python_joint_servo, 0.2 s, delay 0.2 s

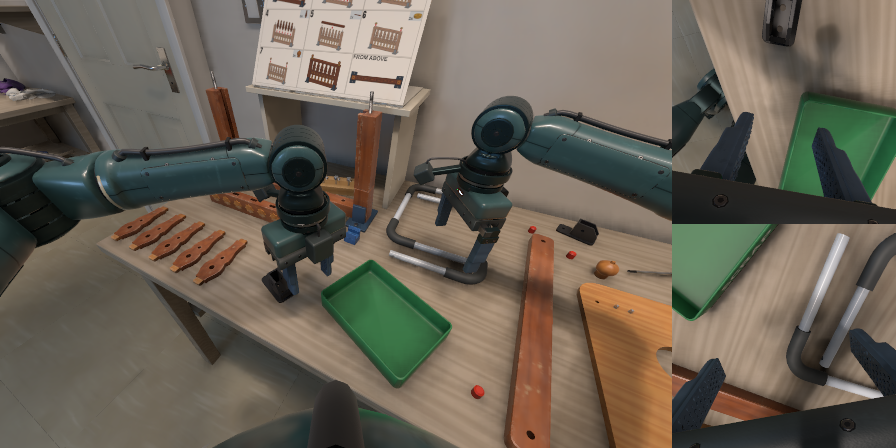R joints 88 48 -80 103 91 -99 -41, 460 -216 129, 0 0 -100, 100 10 0, 110. L joints 90 24 -85 108 92 -95 -59, 390 43 115, -1 0 -100, 60 -80 -1, 53. Torso joints 262. Base. Head 0 40. Camera 115 1 459, 77 0 -64, 0 -100 0
right.servo_j([1.533, 0.841, -1.394, 1.795, 1.581, -1.722, -0.718])
right.gripper.move(0.110)
left.servo_j([1.571, 0.422, -1.487, 1.885, 1.609, -1.652, -1.032])
left.gripper.move(0.053)
torso.move(0.262)
base.move(0.000, 0.000, 0.000)
head.move(0.000, 0.699)

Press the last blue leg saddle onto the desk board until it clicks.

right.servo_j([1.533, 0.842, -1.393, 1.795, 1.581, -1.721, -0.718])
left.servo_j([1.571, 0.421, -1.488, 1.885, 1.609, -1.652, -1.032])
base.move(0.014, 0.033, 0.034)
